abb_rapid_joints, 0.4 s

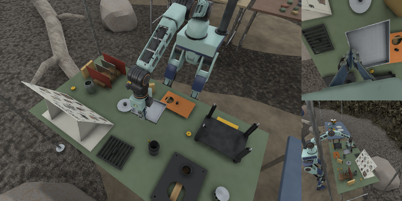R joints -4 60 -5 57 6 63 84, 685 22 151, -1 1 -100, -100 -8 0, 2. Torso joints 356. Base. Camera 1034 295 866, -51 -33 -80, -54 84 0
MoveAbsJ [-4.1,60.4,-5.2,56.8,5.8,63.4,84.0], vmax, fine, tool0;
g_MoveTo 2.3;
Set_torso [356.0];
Set_base [0.0,0.0,0.0];

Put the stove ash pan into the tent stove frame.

MoveAbsJ [-7.7,52.2,-0.5,68.7,1.6,60.0,68.7], vmax, fine, tool0;
g_MoveTo 0.0;
Set_base [-0.2,0.1,0.0];
